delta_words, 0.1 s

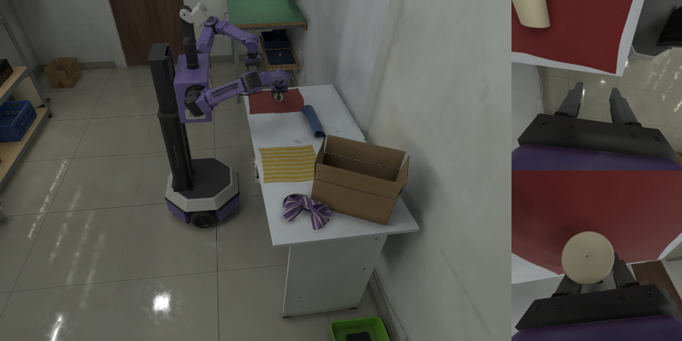R 124 1050 1818, -5 82 57, -100 0 -9, 51. L -25 1000 1967, 0 100 0, -100 0 -8, 50. Base. Camera 1102, -1 68 73, 100 1 0

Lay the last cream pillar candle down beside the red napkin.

R left 3 down 11 away 1 tipaway 0 close 9
